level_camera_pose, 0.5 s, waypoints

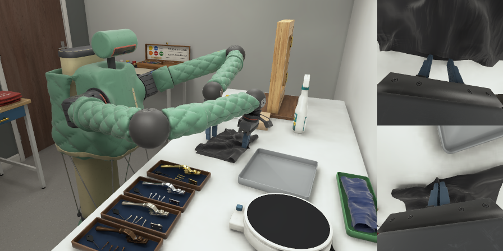R 244 543 1085, -9 99 6, -54 0 -84, 2. L 106 542 1175, 1 100 -1, -65 0 -76, 36. Base. Camera 558, 0 39 92, 100 0 0
R561636521491599506446500416002 L527635544501600499435500424036 B500500500

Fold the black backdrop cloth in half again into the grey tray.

R561637521491599506446500416000 L526636544500600500434500425036
